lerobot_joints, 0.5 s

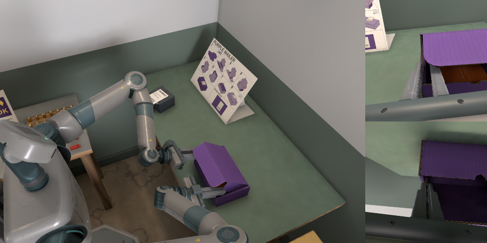R joints 98 23 -123 132 -163 100 129, 638 -110 99, 92 -7 -39, 10 99 5, 2. L joints 92 28 -116 132 10 -95 117, 647 95 98, 92 -3 -39, -1 -100 6, 18. Torso joints 609. Base. Camera 275 -547 1118, 27 62 -74, 91 -41 -1
{"right_j1.pos": 98.1, "right_j2.pos": 22.7, "right_j3.pos": -123.1, "right_j4.pos": 132.2, "right_j5.pos": -163.0, "right_j6.pos": 100.0, "right_j7.pos": 128.6, "right_grip.pos": 1, "left_j1.pos": 91.5, "left_j2.pos": 28.0, "left_j3.pos": -115.6, "left_j4.pos": 131.5, "left_j5.pos": 10.0, "left_j6.pos": -94.7, "left_j7.pos": 116.8, "left_grip.pos": 14, "t1.pos": 609.1, "forward.pos": 0.0, "left.pos": 0.0, "turn_left.pos": 0.0}

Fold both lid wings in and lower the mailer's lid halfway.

{"right_j1.pos": 98.0, "right_j2.pos": 22.6, "right_j3.pos": -122.9, "right_j4.pos": 132.1, "right_j5.pos": -163.0, "right_j6.pos": 100.3, "right_j7.pos": 128.4, "right_grip.pos": 0, "left_j1.pos": 96.1, "left_j2.pos": 32.6, "left_j3.pos": -116.0, "left_j4.pos": 139.1, "left_j5.pos": 14.6, "left_j6.pos": -91.5, "left_j7.pos": 112.1, "left_grip.pos": 14, "t1.pos": 608.2, "forward.pos": -0.1, "left.pos": 0.0, "turn_left.pos": 0.0}
